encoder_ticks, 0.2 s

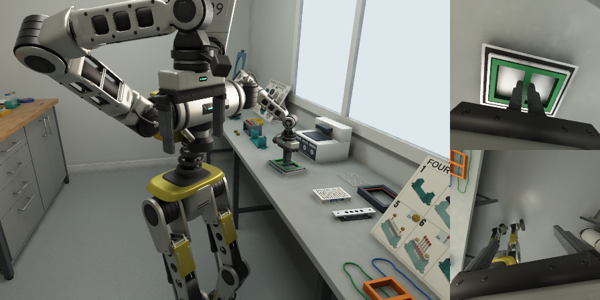R joints -12 128 35 102 -49 98 -149, 356 -315 432, 0 0 -100, 0 -100 0, 110. L joints 84 134 -123 113 -102 55 46, 70 536 29, 0 0 -100, -90 44 0, 11. Torso joints 447. Base. Camera 740 -666 604, -62 70 -35, 75 67 0
1916,3508,2444,3211,1493,3162,354,110,3008,3570,645,3337,884,2669,2573,11,447,0,0,2048

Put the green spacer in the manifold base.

1916,3508,2444,3211,1493,3162,354,110,3011,3567,638,3333,881,2663,2575,8,448,0,0,2048
